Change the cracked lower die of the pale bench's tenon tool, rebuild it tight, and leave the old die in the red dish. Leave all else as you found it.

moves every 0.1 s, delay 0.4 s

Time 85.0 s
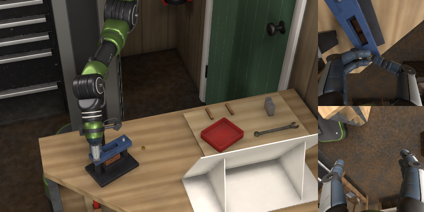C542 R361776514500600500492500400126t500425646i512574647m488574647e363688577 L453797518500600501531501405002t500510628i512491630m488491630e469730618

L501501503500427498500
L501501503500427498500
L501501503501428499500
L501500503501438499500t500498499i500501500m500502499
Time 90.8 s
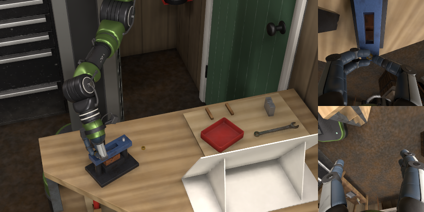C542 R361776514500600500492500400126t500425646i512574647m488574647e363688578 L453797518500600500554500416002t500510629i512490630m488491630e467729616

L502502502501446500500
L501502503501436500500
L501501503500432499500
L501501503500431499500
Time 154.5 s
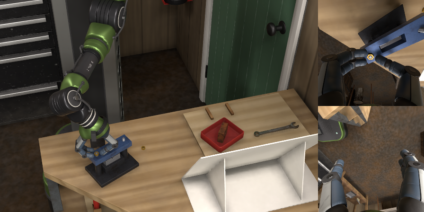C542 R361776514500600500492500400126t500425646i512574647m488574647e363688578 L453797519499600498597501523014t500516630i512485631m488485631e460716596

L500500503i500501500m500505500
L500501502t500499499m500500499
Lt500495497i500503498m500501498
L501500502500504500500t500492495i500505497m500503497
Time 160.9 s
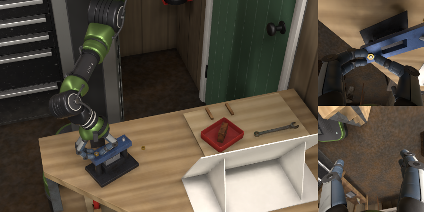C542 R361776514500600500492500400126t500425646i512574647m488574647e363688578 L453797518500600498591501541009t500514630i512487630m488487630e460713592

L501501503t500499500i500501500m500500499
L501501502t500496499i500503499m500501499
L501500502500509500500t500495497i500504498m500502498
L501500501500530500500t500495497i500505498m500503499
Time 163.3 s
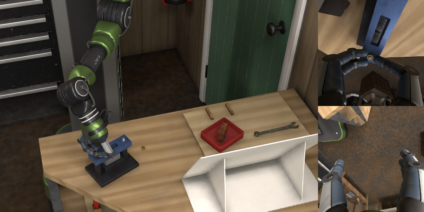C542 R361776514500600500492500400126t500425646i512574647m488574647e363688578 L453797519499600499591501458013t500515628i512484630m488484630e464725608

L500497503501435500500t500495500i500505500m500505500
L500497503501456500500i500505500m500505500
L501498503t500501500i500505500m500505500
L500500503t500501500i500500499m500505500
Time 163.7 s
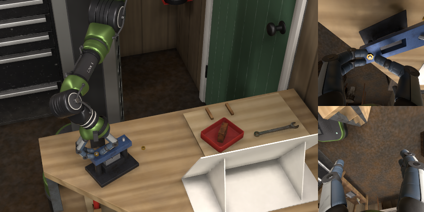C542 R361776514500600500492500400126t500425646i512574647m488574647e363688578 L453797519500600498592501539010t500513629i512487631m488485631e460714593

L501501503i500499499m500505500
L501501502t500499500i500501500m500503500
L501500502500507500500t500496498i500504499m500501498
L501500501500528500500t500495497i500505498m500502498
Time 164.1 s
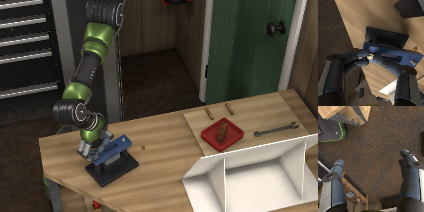C542 R361776514500600500492500400126t500425646i512574647m488574647e363688578 L453797519501600499571500571005t500513630i512490631m488491631e460707585

L501500501500550500500t500494496i500506497
L501500501500564500500t500494496i500506497m500503498
L501499500500570499500t500493496i500507497m500503498
L501499500500572499500t500493496i500507496m500504498
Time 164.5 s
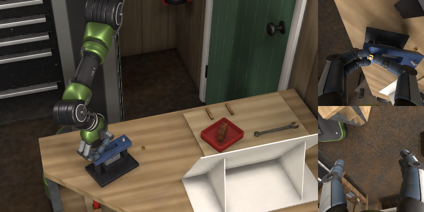C542 R361776514500600500492500400126t500425646i512574647m488574647e363688578 L453797519500600499577500563003t500512629i512490631m488493630e460708586

L501499500499573499500t500493496i500508495m500505497
L501499500499572499500i500509495
L500500500499572499500t500496499
L500500500499572499500i500510494
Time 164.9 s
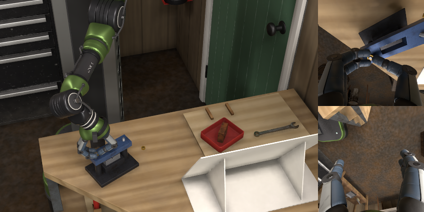C542 R361776514500600500492500400126t500425646i512574647m488574647e363688578 L453797519499600500600501492001t500510627i512491631m488494629e461720601

L500499500498566499500t500497500i500507496m500503499
L500498500497544499500t500499500i500501499m500501500
L501497500498522500500t500501500i500499500m500498501
Lt500503499i500497499m500496500
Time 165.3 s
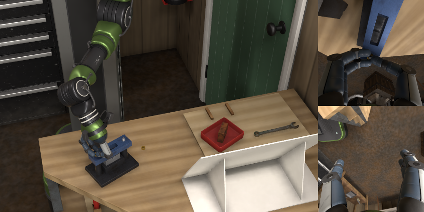C542 R361776514500600500492500400126t500425646i512574647m488574647e363688577 L453797518499600501561502420000t500508626i512491631m488495629e466728614

Lt500504499i500496499m500495500
Lt500505500i500494499m500493500
Lt500504502i500496500m500491501
Lt500504503m500494501
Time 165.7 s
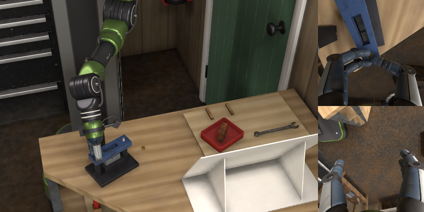C542 R361776514500600500492500400126t500425646i512574647m488574647e363688577 L453797518500600500526500404001t500509626i512489632m488494629e469730619

Lt500503503
L500499501500484500500m500499501
L500499501500463500500
L500499501500444500500
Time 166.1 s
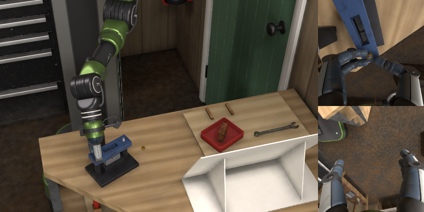C542 R361776514500600500492500400126t500425646i512574647m488574647e363688578 L453796518500600500526500403012t500515627i512484631m488485630e469730619

L501499501499434500500
L501498501499430499500
L501498501500429499500
L501498502500428499500
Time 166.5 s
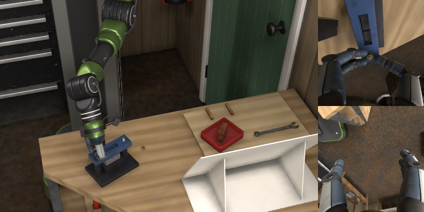C542 R361776514500600500492500400126t500425646i512574647m488574647e363688578 L453797519499600500556501417015t500516629i512484631m488484630e467729616

L501498502501428500500i500501500m500501500
L501498503501428500500t500496500i500505500m500505500
L501497503501429500500
L501497504502443500500t500495500i500505500m500505500
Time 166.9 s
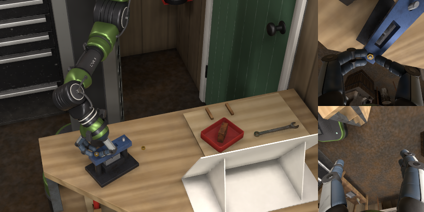C542 R361776514500600500492500400126t500425646i512574647m488574647e363688578 L453797518499600499599501485015t500516629i512484631m488484631e462721603

L501497504502466500500t500501500i500505500m500505500
L500498504i500505500m500505500
L500500503i500500499m500505500
L501501503500499500500t500498499i500502498m500501499
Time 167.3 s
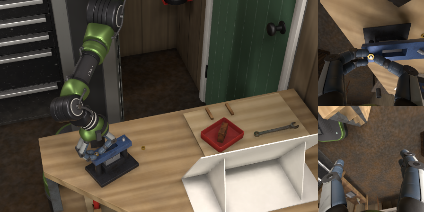C542 R361776514500600500492500400126t500425646i512574647m488574647e363688578 L453797519500600498579501561007t500513629i512489631m488489631e460710588

Lt500494497i500504497m500502498
L501500502500514500500t500490495i500507497m500504497
L501500502500537500500t500491495i500508496m500506497
L501500501500557500500i500508496m500506497
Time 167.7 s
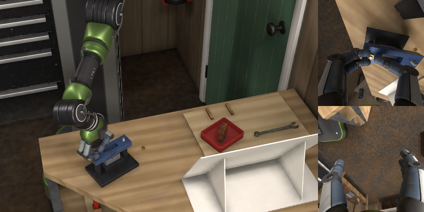C542 R361776514500600500492500400126t500425646i512574647m488574647e363688578 L453797519500600499571500570005t500514629i512491630m488493630e460707585

L502500501500568500500t500495498i500508495
L502500501500571499500i500509495
L501500500499572499500m500506496
L501500500499573499500
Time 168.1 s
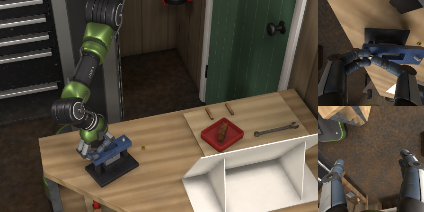C542 R361776514500600500492500400126t500425646i512574647m488574647e363688578 L453797519499600499590501544000t500509626i512492631m488494629e460712591

L501500500499573499500
L501500500499573499500
L500500500498572499500t500495499i500509494
L501499500498557499500t500498499i500505497m500503498
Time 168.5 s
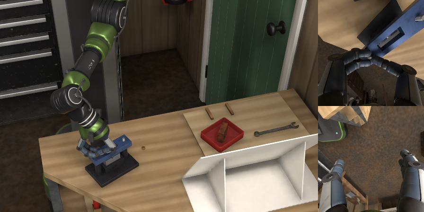C542 R361776514500600500492500400126t500425646i512574647m488574647e363688578 L453797519499600500593501464000t500509626i512492631m488494630e463724606

L501497500498534499500t500501500i500499500m500499500
L501497500498501500500t500502500i500498500m500498500
L501497500499470500500t500503500i500497500m500497500
L501498501499447500500t500504500i500496500m500496500
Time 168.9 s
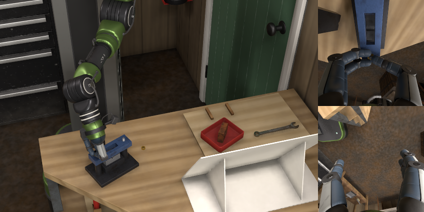C542 R361776514500600500492500400126t500425646i512574647m488574647e363688577 L453797519500600501538501408000t500509626i512492631m488494630e468730618

L501498501500435500500t500505501i500494500m500492500
L502498501499430500500t500504502
L501498501499429500500t500503502
L501498502500428499500t500502502m500498501
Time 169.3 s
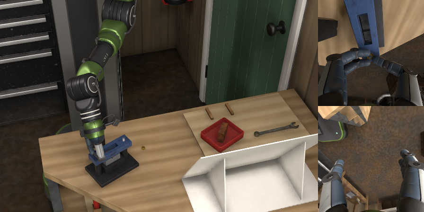C542 R361776514500600500492500400126t500425646i512574647m488574647e363688577 L453797519500600500555500416005t500512626i512489631m488491630e467729616

L501498502501428499500
L501498503501428500500t500496501i500506500m500504501
L501498503501429500500m500505500
L501497504501441500500t500495500i500506499m500505500
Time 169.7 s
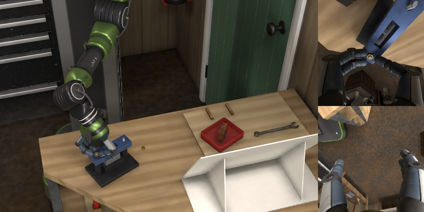C542 R361776514500600500492500400126t500425646i512574647m488574647e363688578 L453797519499600499599501483015t500516629i512484631m488485630e462722604

L501497504502464500500i500506499m500505500
L500498503t500501500i500503500m500505500
L500500502501495500500i500501499m500505500
L501501502t500498499i500502498m500501499
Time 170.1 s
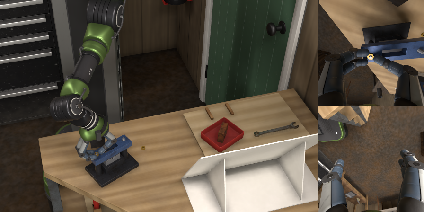C542 R361776514500600500492500400126t500425646i512574647m488574647e363688578 L453797519500600498580501560007t500513630i512489631m488488631e460710588

L501501503t500493497i500504497m500502498
L501500502500513501500t500491495i500506497m500503497
L501500502500535501500i500507496m500504497
L501500501500556500500t500493496i500508496m500505497
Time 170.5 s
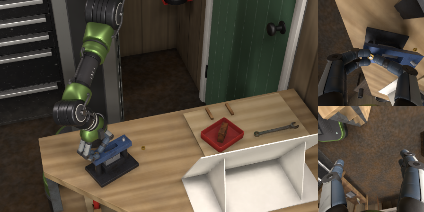C542 R361776514500600500492500400126t500425646i512574647m488574647e363688578 L453797519501600500571500571004t500513629i512491631m488493631e460706584

L501500501499567499500
L501500500499571499500t500494497
L501500500500572499500m500505497
L501500500500573499500
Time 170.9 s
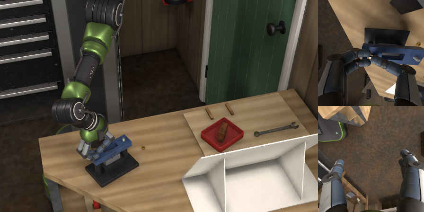C542 R361776514500600500492500400126t500425646i512574647m488574647e363688578 L453797519499600500589501546000t500509627i512491631m488493629e460712590

L501500500499573499500
L500500500499573499500
L500500501498572499500
L500499500498559499500t500497499i500504498m500503499
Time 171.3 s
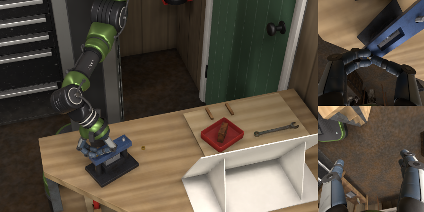C542 R361776514500600500492500400126t500425646i512574647m488574647e363688578 L453797519499600500594501466000t500509627i512491631m488494629e463723606

L500498500498537499500t500500501i500501500m500501500
L501497500t500502500i500498500m500498500
Lt500503500i500497500m500497500
Lt500505500i500496500m500495500
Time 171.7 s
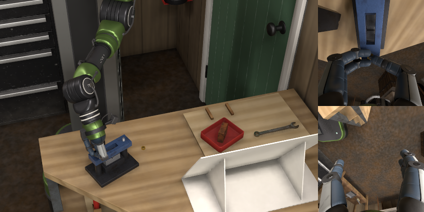C542 R361776514500600500492500400126t500425646i512574647m488574647e363688577 L453797518500600501540501408000t500508627i512491631m488494629e468729617

Lt500505501i500494500m500493500
L500499502t500504501i500496499
Lt500503502m500496501
Lt500502502
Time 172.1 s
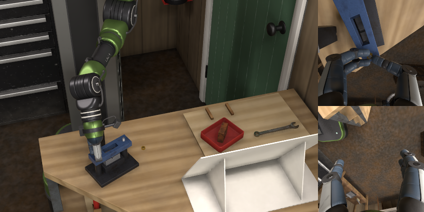C542 R361776514500600500492500400126t500425646i512574647m488574647e363688577 L453796518501600500526500403005t500511627i512488631m488491630e469730619

Lt500502501
L500499501500488500500m500499500
L501499501500467501500
L501499501500447501500
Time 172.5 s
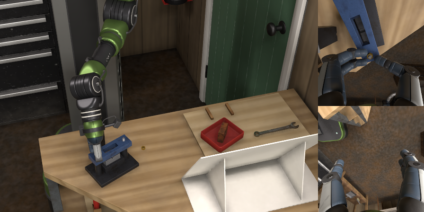C542 R361776514500600500492500400126t500425646i512574647m488574647e363688578 L453796518500600500526500403014t500516629i512484631m488485630e469730619

L501499501499435500500
L501498501499431499500
L501498501500429499500
L501498501500429499500
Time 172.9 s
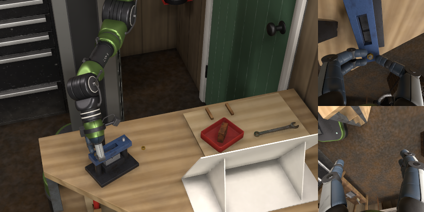C542 R361776514500600500492500400126t500425646i512574647m488574647e363688578 L453797519499600500553501415015t500517629i512484630m488484630e467729616

L501498502501428499500
L501498502501428500500t500495500i500505500m500505500
L501497503501428500500
L501497504501439500500i500505500m500505500
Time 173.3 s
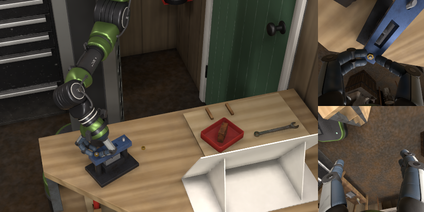C542 R361776514500600500492500400126t500425646i512574647m488574647e363688578 L453797519499600499598501481015t500517629i512484630m488484630e462722604

L501497504502461500500t500501500i500505500m500505500
Lt500501500i500505500m500505500
L500500503i500505500m500505500
L501501503500499500500t500499500i500501499m500500499
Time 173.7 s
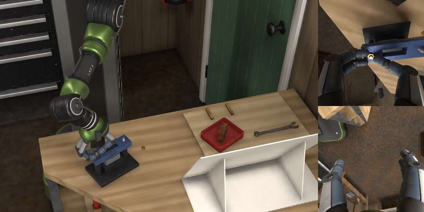C542 R361776514500600500492500400126t500425646i512574647m488574647e363688578 L453797519500600498581501559007t500513629i512489631m488489631e460710588

L501501502t500496498i500502498m500501499
L501501502500510500500t500493496i500504497m500503498
L501500502500531500500t500491494i500507496m500506497
L501500501500550500500
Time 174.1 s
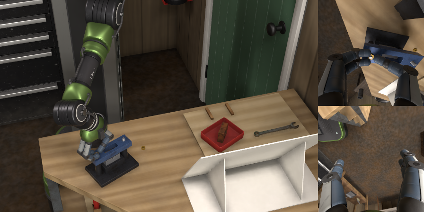C542 R361776514500600500492500400126t500425646i512574647m488574647e363688578 L453797519500600500571500571004t500514629i512492631m488493630e460707585

L502500501500561500500t500495498i500508495
L502500501500566499500t500494498m500506497
L502500501499567499500
L501500500499568499500i500509495
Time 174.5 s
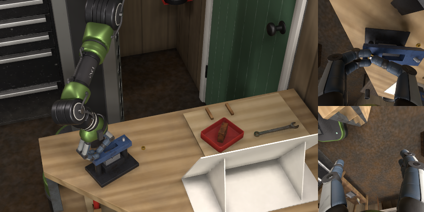C542 R361776514500600500492500400126t500425646i512574647m488574647e363688578 L453797519500600499587501549000t500510626i512492630m488494629e460711589

L501500500499567499500
L501500500499567499500
L501500500499567499500
L500500500499567499500
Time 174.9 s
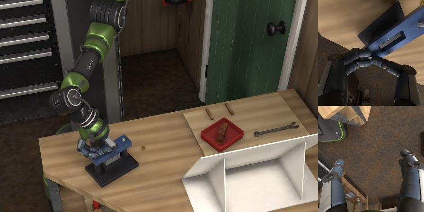C542 R361776514500600500492500400126t500425646i512574647m488574647e363688578 L453797519499600500597501475000t500509627i512492631m488494629e462722604

L500500500499565499500
L500500500498557500500t500496499i500507496m500504498
L500498500498538500500t500499500i500502499m500501500
L500497500t500501500i500499500m500499500
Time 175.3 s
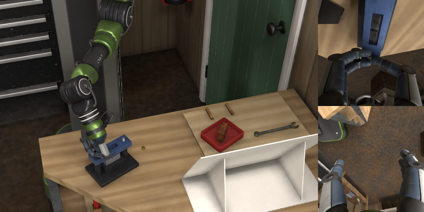C542 R361776514500600500492500400126t500425646i512574647m488574647e363688577 L453797519500600501551501414000t500509627i512492631m488494630e467729616

Lt500503500i500497500m500497500
Lt500504500i500496500m500496500
Lt500506500i500493499m500493500
Lt500504501m500493500
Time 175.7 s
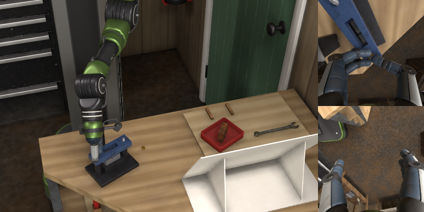C542 R361776514500600500492500400126t500425646i512574647m488574647e363688577 L453797519500600500503500400000t500509627i512491632m488494630e470731621

Lt500503502
Li500499500m500497501
L501499501500487500500t500501501m500498501
L501499501500470500500
